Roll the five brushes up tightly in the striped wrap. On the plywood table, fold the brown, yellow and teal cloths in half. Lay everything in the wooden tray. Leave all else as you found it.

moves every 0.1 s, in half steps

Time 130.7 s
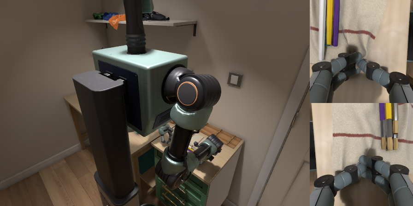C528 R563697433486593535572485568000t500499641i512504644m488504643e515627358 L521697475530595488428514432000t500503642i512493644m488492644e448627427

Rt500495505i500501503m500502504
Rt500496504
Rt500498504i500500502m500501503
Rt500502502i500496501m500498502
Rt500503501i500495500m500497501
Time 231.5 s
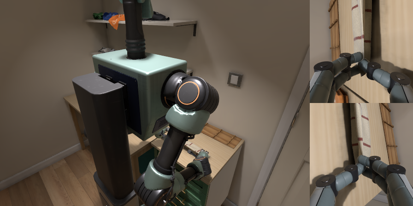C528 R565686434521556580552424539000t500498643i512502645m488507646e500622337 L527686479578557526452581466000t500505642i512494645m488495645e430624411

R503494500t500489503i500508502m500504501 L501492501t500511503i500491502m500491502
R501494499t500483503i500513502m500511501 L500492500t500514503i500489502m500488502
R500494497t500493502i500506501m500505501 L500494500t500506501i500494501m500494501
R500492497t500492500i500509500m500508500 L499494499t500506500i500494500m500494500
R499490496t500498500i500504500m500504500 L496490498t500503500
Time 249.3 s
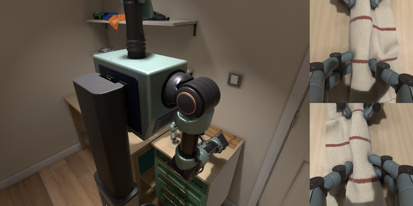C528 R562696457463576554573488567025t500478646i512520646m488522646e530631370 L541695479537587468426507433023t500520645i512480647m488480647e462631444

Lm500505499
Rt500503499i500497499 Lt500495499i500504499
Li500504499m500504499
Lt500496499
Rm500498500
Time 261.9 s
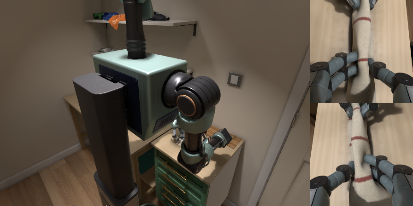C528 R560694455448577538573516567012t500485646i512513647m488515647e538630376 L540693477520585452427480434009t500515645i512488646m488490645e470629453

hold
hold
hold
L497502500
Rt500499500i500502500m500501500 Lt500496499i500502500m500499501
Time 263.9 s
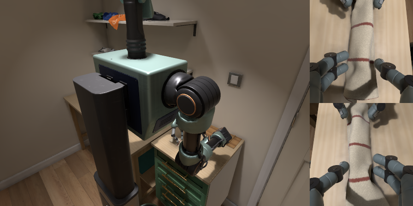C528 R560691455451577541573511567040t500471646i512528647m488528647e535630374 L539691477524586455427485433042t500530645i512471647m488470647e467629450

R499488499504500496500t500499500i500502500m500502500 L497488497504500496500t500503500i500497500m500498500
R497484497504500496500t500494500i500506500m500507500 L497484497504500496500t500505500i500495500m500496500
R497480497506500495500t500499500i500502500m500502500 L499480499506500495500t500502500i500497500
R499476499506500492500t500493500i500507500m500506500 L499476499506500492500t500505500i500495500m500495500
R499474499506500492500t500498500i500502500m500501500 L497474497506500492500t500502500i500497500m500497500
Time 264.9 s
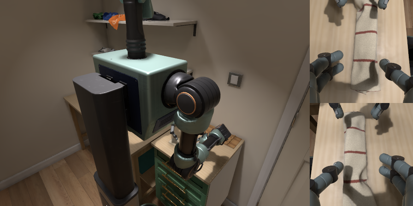C528 R560683455458577547574499567059t500462646i512537647m488537647e529631371 L539683477531587462426497433059t500539645i512462647m488462647e464631444

hold
R505488493502498496500t500499500i500501500m500501500 L494488502503500497500t500501500i500499500m500499500
R511476488502498493500t500497500i500503500m500503500 L488476511507500496500t500503500i500497500m500497500
R520458480502500487500 L480458520512498495500
R530440473504500480500t500496500i500504500m500504500 L473442530515498492500t500504500i500496500m500496500
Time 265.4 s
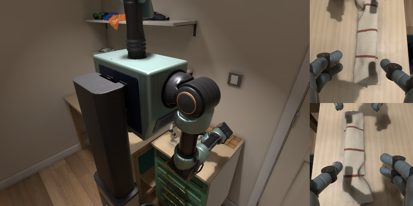C528 R562680454460578548573496568062t500460646i512539647m488539647e528631369 L538680479533588465426501432062t500540645i512461647m488461647e461631443

R536434471505498479500 L471434534518498490500
R537436472505498479500t500496500i500504500m500504500 L472434535518496490500t500504500i500496500m500496500
R540436473504500478500 L475436535519496491500
R543436473504500478500t500496500i500504500m500504500 L477438537519498491500t500503500i500496500m500496500
R543438473505500479500 L477440534519498491500
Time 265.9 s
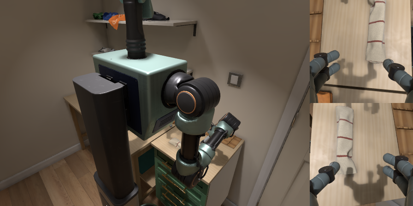C528 R573662446477583551570478568071t500455646i512543647m488544647e532632362 L531662489542589482429519432071t500545645i512456647m488456647e451632447

R544438474505502479500t500497500i500503500m500503500 L478438536520496490500t500503500i500497500m500497500
R544438474505502479500 L481438536520494490500
R547436474504502478500t500498500i500502500m500502500 L481438539520496490500t500503500i500498500m500498500
R549440477504502478500 L482442537520496490500
R546446480504504480500 L485446535519494491500t500501500
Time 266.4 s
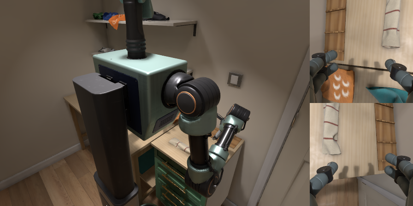C528 R588644439497583556564459565078t500452646i512547647m488547647e544631352 L525644501551586502435540435079t500549645i512453647m488453647e440631456

R535458485504504486500 L489458526516496494500
R520474490503502492500 L493472517510498496500
R509488495
L499496501
R499498499
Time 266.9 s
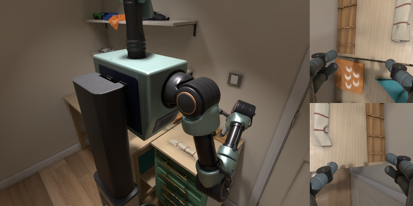C528 R594638437503582557562453563079t500451646i512547647m488547647e550629348 L524638505553584510438547437079t500549645i512453647m488453647e437629461

hold
B499500500
L497498497 B491500501
B477500503
B462500504
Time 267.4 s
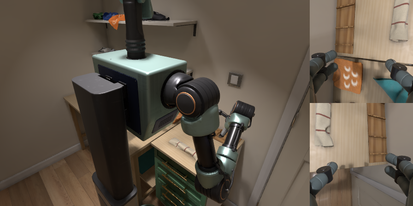C528 R592639435503582557562454563079t500451646i512547647m488547647e547629345 L522639504553584510438546437079t500549645i512453647m488453647e433629458

B451500505
B445500506
B447500506
B455499505
R509504508500500500500 B469499503
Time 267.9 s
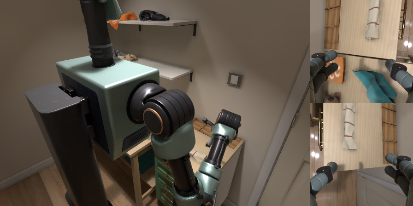C528 R571637418503582558560453564079t500451646i512547647m488547647e529629327 L499637485553584511439547436079t500549645i512453647m488453647e413629438

B484500501
R508504506 B497503500
B502508500
B502515500
B500523500
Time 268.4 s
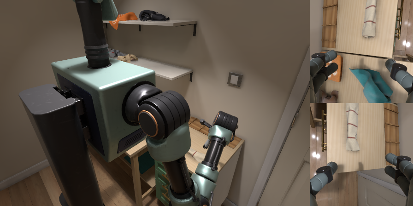C528 R567639417502582558560453564079t500451646i512547647m488547647e525629327 L495638484552584511439546436079t500549645i512453647m488453647e408629437

B499531500
B499538500
B499543500
B500549500
B500553500
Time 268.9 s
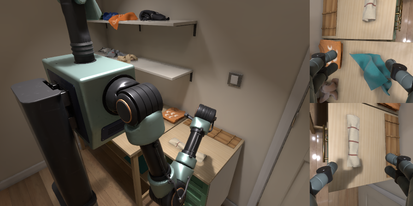C528 R550638432502582558560453564079t500451646i512547647m488547647e509629342 L478638498553584511439547436079t500549645i512453647m488453647e392629452

B500559500
B500562500
B500566500
B500569500
B500571500
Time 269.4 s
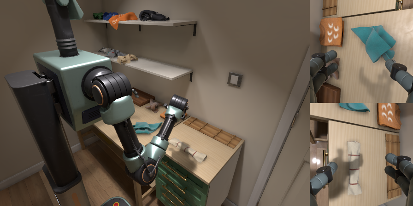C528 R525638456502582558560453564079t500451646i512547647m488547647e484629365 L454638522553584511439547436079t500549645i512453647m488453647e367629476

B501572500
B501573499
B500572499
B499569500
B500566500
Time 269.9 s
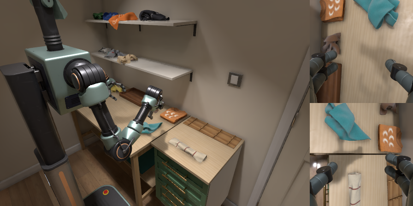C528 R497638484502582557560453564079t500451646i512547647m488547647e456629392 L425638550553584511439547436079t500549645i512453647m488453647e339629503

B500565500
B500561500
B500555500
B500550500
B500547500
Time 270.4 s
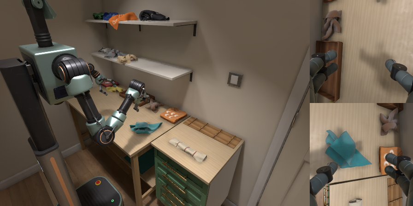C528 R474638506502582557560453564079t500451646i512547647m488547647e433629415 L402638573553584511439547436079t500549645i512453647m488453647e316629525

B500540500
B500533500
B500525500
B500519500
B500511500
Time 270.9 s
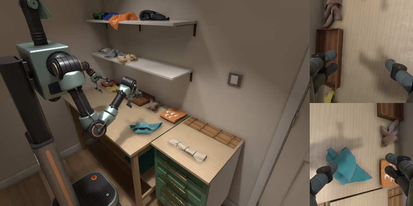C528 R462638517503582557560453564079t500451646i512547647m488547647e421629426 L390638584553584511439547436079t500549645i512453647m488453647e304629537

hold
hold
hold
B505500500
B517501499
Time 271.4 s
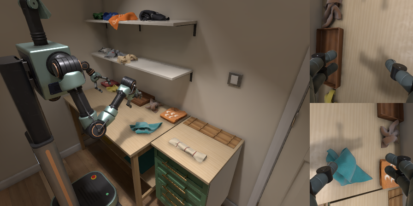C528 R462638518502582558560453564079t500451646i512547647m488547647e421629428 L390638584553584511439547436079t500549645i512453647m488453647e304629538

B533501499
B545500499
B551500498
B548500498
B539500499
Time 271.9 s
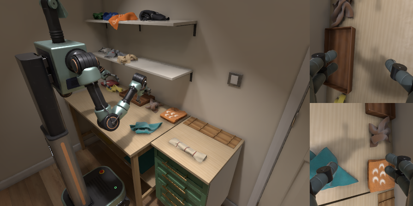C528 R479639535502582557561453564079t500451646i512547647m488547647e436629444 L408639602553584510439546436079t500549645i512453647m488453647e320629555

B524500499
B509500499
hold
hold
hold
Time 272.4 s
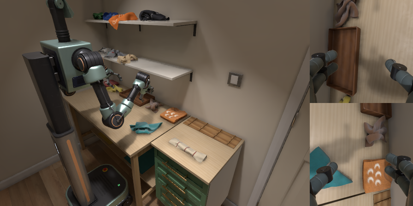C528 R481637537503582558561453564079t500451646i512547647m488547647e440629447 L410638604553584511439547436079t500549645i512453647m488453647e324629559

hold
hold
hold
hold
hold
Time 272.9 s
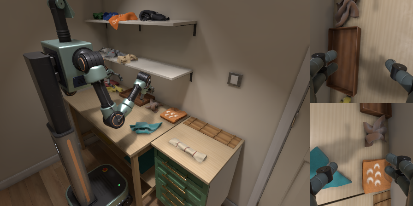C528 R483638538503582557561453564079t500451646i512547647m488547647e440629448 L412638606553584510439546436079t500549645i512453647m488453647e324629559

hold
R500502500 L500502500
R501512501e500512503 L501512501e503512500
R500526500e501528501 L499526499e501528501
R497538497e500540500 L497540497e500540500
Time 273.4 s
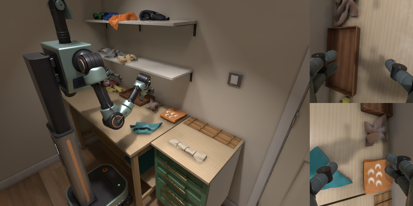C528 R482641538503582558561453564079t500451646i512547647m488547647e440632448 L411641605553584511439547436079t500549645i512453647m488453647e324632559

R497548497e496544498 L497550497e499544496
R499550499e496544498 L499550499e499544496
R499544499e499542501 L499542499e501542499
R499540499e500542500 L499540499e501542501
R499538499e501542501 L499538499e503542503
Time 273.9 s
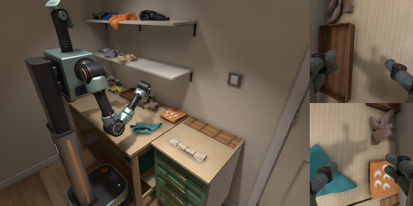C528 R482654538503582558561453564079t500451646i512547647m488547647e439644447 L411654605553584511439547436079t500549645i512453647m488453647e324644558

R499526499e507540505 L499526499e504540507
R499510499e507524505 L499510499e505524509
hold
R499498499
hold
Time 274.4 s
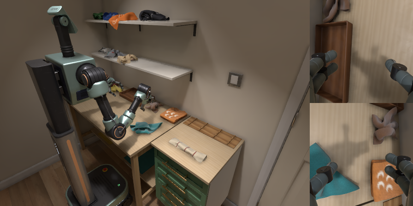C528 R482658538503582558561453564079t500451646i512547647m488547647e440649448 L411658605553584511439547436079t500549645i512453647m488453647e325649559

L499500499
hold
R500502506 L509502498500500497500
R502506514501500499500t500501500 L521504497499502496500t500499500i500501500
R507514526504500496500i500499500m500499500 L543510494500504492500m500501500
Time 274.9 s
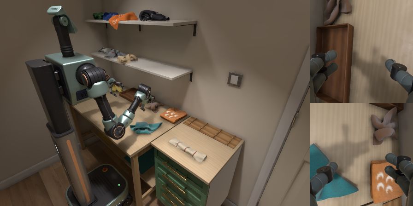C528 R483659540503581558560452563078t500452646i512547647m488547647e439650450 L415659605555583510439548437079t500548645i512453647m488453647e327650558

R511520539507500493500t500502500i500498500m500498500 L564518491499506487500t500498500i500502500m500502500
R510524545509500495500t500504500 L573520489499508484500t500496500i500503500
R509524546509500495500t500502500 L574518487499508484500t500498500m500502500
R510524545507502493500i500498500m500498500 L573518489499508484500t500498500m500502500
R510524547509502492500 L576520489499510484500i500502500m500502500
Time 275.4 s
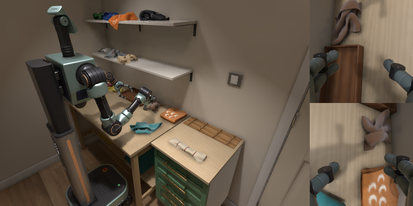C528 R486666553508576564558444559074t500454646i512545647m488545647e431651461 L436665602567574504442556441073t500546645i512455647m488455647e344652547

R510524547510500494500t500501500 L574520490499508484500t500497500i500502500m500502500
R510522545509500495500t500504500i500497500m500497500 L571518490499508484500t500499500
R508516533506500495500t500499500i500500499m500500499 L554512492499506487500t500497500i500502500m500502500
R505510520t500503500i500496500m500496500 L533508495500504492500t500500501i500501500m500501500
R500504508t500500499i500500499m500499500 L514502495
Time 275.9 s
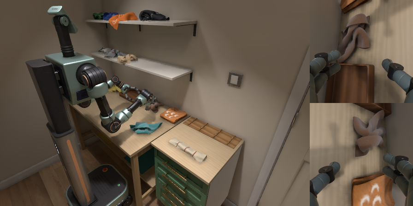C528 R489671563510572568556439556069t500456646i512542647m488542647e428651468 L451669600574567500444561444069t500543646i512458647m488457647e354650544

Ri500500501 Lt500501500
Rt500499500i500501500m500501500
hold
B500500499
B500500490
B500500474
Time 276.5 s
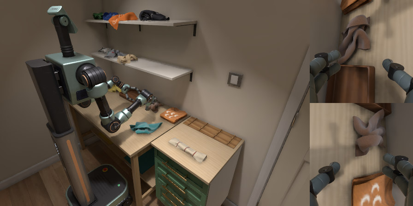C528 R489671562511572568556439556070t500455646i512543647m488543647e428651468 L452669599574567499444562445070t500544645i512458647m488457647e355650544

B500500458
R500498497 B500500448
B500500449
B500500460
B500500478
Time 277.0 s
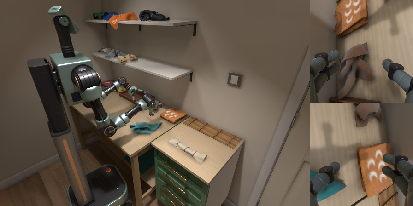C528 R500671540522572565565439545070t500455646i512543647m488543647e424651458 L470669583573567487435562455070t500544645i512458647m488457647e365650545

hold
hold
hold
hold
hold
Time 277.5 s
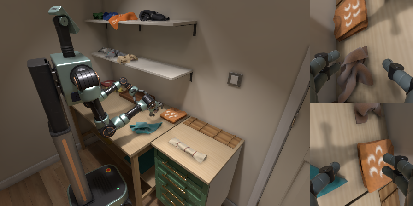C528 R500671539523572565565439545070t500455646i512543647m488543647e424651458 L471669582573567486435562455070t500544645i512458647m488457647e366650545

L499502501500498500500t500499500i500501500m500501500
L500508508500496503500t500497500i500503500m500504500
L499518517500492506500m500502500
L502524523500490508500t500497500i500503500m500503500
L503530524498488513500t500498500
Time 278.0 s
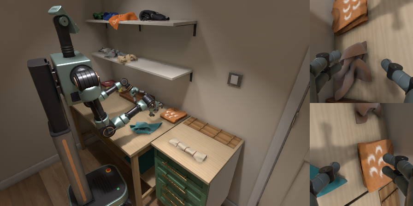C528 R500671539523572565565439545070t500455646i512543647m488543647e424651458 L471672586571570489435559452065t500541645i512460647m488459647e366650547

L506530524498486513500t500495500i500504500m500504500
L507530523499486514500t500495500i500505500m500505500
L507530523498486515500t500495500i500505500m500505500
L510530523499484517500t500495500i500505500m500505500
L510532523500482518500t500495500i500505500m500505500
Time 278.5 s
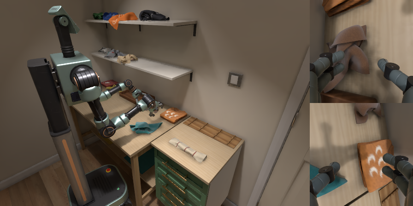C528 R500671539523572565565439545070t500455646i512543647m488543647e424651458 L473682593561579497434548442053t500535646i512466647m488465647e372648550

L513532521499482523500t500495500i500505500m500505500
L513530521499484525500t500495500i500505500m500505500
L510530515498488528500t500499500i500501500m500501500
L509530508498492528500t500496499i500503499m500504499
L507528505496494528500t500497500i500503500m500504500
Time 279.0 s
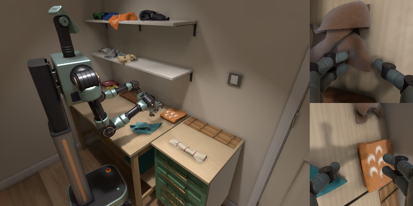C528 R501671539523572565565439545070t500455646i512543647m488543647e424651458 L476691598541591502433531433043t500530645i512471647m488470647e384642555

L504524504493496528500t500497500i500502500m500503500
L501514501495498521500t500495499i500504499m500504499
L500506500495498512500t500499500i500501500m500501500
Lt500501500
Li500500501
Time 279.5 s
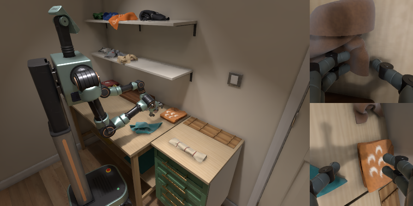C528 R500671539523572565565439545070t500455646i512543647m488543647e424651458 L477695598525597498431517430035t500526645i512474646m488474646e392637560

hold
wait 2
Lt500498500i500501500m500502500
L497502500503500500500t500495499i500504499m500504499
L499502501503500497500t500499500i500501500m500501500
L500500500504500496500t500497500i500503500m500503500
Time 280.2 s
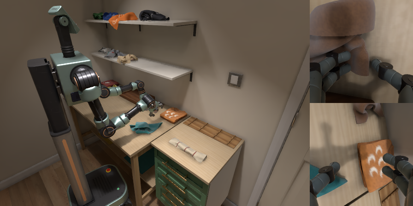C528 R500671538523572565565439545070t500455646i512543647m488543647e424651458 L477696598526596499431518430032t500524645i512475646m488476646e392637560

L501500501506500495500
L501500501506500495500t500499500i500501500m500501500
L500500500506500495500t500496499i500503500m500503499
L501498501506500495500t500496501i500503501m500504501
L501498501504502496500i500503501
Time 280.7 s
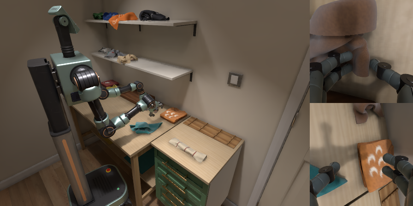C528 R500671538523572565565439545070t500455646i512543647m488543647e424651458 L477696599531595504432525431025t500521645i512478646m488479646e390639557

L501500501504502496500t500497501i500503501m500504501
L501500501503500495500t500496500i500504500m500505500
L501500501503498495500t500495500i500505500m500506499
L503500503504500496500i500505500
L501498501504500496500i500505500
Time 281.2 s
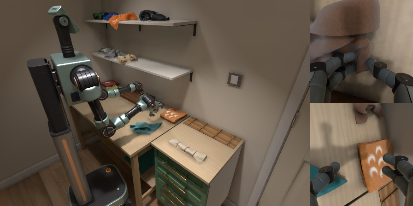C528 R500671538523572565565439545070t500455646i512543647m488543647e424651458 L478695600535593508433531433015t500516646i512483646m488485647e389640556

L500498500503500497500t500497499i500501500
L500500500t500494498i500503499m500504499
Lt500491496i500505498m500507498
Lt500491497i500506498
Lm500506498
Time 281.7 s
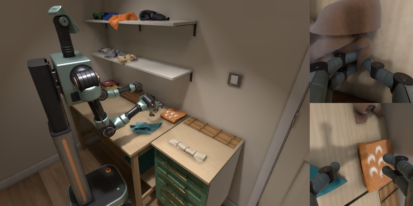C528 R500671539523572565565439545070t500455646i512543647m488543647e424651458 L479695600536593509433532433006t500510644i512487646m488488646e388640555

hold
Lt500492497i500507498m500508498
Lt500484492i500513495m500514494
Lt500478487i500518492m500519491
Li500518492m500519491
Lt500479488
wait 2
L493494498496502498500
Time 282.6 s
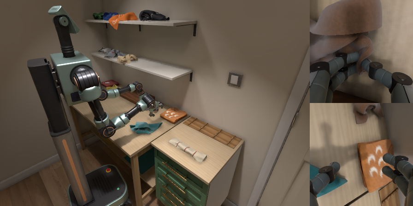C528 R500671538523572565565439545070t500455646i512543647m488543647e424651458 L479695600536593509433533433002t500508643i512489645m488490645e388640555

L487486498492506497500
L475472496486510494500
L465458491482512489500
L454456487484512491500
L447464480486510494500
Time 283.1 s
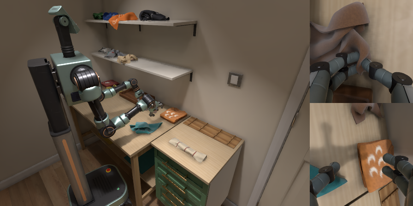C528 R500671539523572565565439545070t500455646i512543647m488543647e424651457 L470687597543590493429529435001t500508643i512490645m488490645e380644558

L445470474490506495500
L443474475492504497500
L442474474493504498500
L441476475496504501500
L441476475
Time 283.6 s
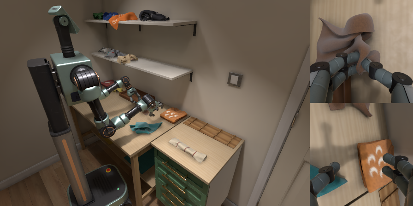C528 R500671539523572565565439545070t500455646i512543647m488543647e424651457 L455680591544589487427527436001t500508644i512490645m488490645e367649555

L441476475497502503500
L442478477
L440480478
L439480477499502501500
L440480478497502503500
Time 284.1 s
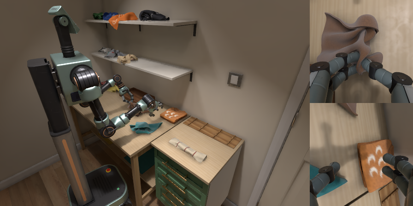C528 R500671539523572565565439545070t500455646i512543647m488543647e424651458 L439674584543589485426525437001t500508644i512490645m488490645e354652551

L456486483
L474492489
L488496492
L496498498
hold
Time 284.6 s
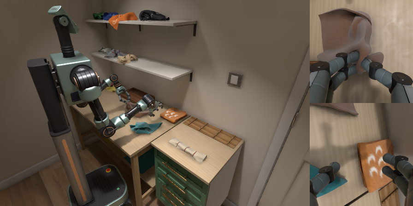C528 R501671539523572565565439545070t500455646i512543647m488543647e424651458 L434673582542589484426524437001t500508644i512490645m488490645e348652551

hold
hold
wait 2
B495500508
B484500524
B472499541
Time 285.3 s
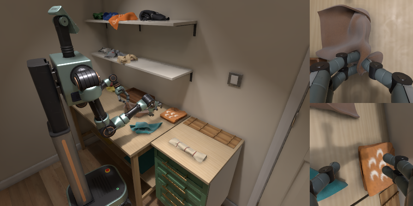C528 R499672540522573565565439546070t500455646i512543647m488543647e422651458 L431673583542589485427523436001t500508644i512490645m488490645e343652549

B465498552
B466498551
B474499540
B485500523
hold
